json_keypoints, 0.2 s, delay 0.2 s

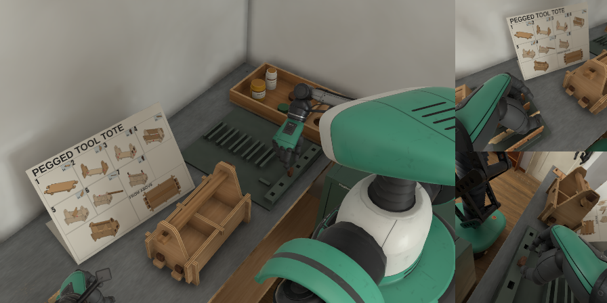R 391 -352 86, -14 -1 -99, -3 100 0, 20, tips 15 22 124, 15 71 125, 6 43 74, -10 41 66, -21 39 59. L 439 336 194, -9 -49 -86, -98 17 0, 20, tips 15 -22 124, 15 -71 125, 6 -44 74, -10 -40 66, -21 -39 60. Base. Camera -96 566 1131, 45 -55 -70, -77 -63 0
{"right": {"points": [407.7, -351.2, 205.2, 391.8, -371.9, 86.4, 390.7, -331.8, 86.3], "thumb": [14.9, 22.3, 124.0], "index": [15.1, 71.5, 125.4], "middle": [6.1, 43.3, 73.9], "ring": [-9.9, 40.7, 65.6], "little": [-21.4, 39.1, 59.4]}, "left": {"points": [449.6, 395.0, 297.4, 419.1, 339.2, 193.7, 458.8, 332.1, 193.6], "thumb": [15.4, -22.2, 124.0], "index": [15.2, -71.4, 125.1], "middle": [6.3, -43.7, 74.3], "ring": [-9.8, -40.4, 65.8], "little": [-21.4, -39.1, 59.7]}, "base": [0.0, 0.0, 0.000]}

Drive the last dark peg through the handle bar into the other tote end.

{"right": {"points": [407.1, -350.9, 200.5, 391.7, -371.7, 81.6, 390.7, -331.2, 81.5], "thumb": [15.0, 22.1, 124.0], "index": [15.1, 71.9, 125.3], "middle": [6.0, 43.5, 74.2], "ring": [-9.9, 40.5, 64.8], "little": [-21.2, 39.1, 58.8]}, "left": {"points": [449.5, 395.1, 297.2, 419.1, 339.2, 193.5, 458.4, 332.3, 193.5], "thumb": [15.7, -21.8, 124.0], "index": [15.1, -71.0, 125.0], "middle": [6.1, -43.0, 74.0], "ring": [-9.8, -40.5, 65.7], "little": [-20.8, -39.4, 58.7]}}
